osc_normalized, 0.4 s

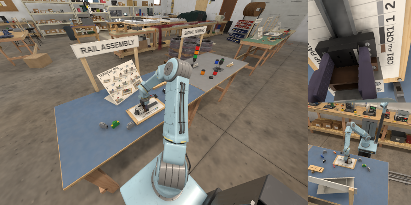R 522 -193 915, 1 0 -100, -100 0 -1, 35. Base. Camera 5 133 1522, 58 -46 -67, -62 -78 0

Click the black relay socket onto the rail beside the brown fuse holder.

[0.000, 0.000, 0.000, 0.000, 0.000, 0.000, -0.39, 0.000, 0.000, 0.000]
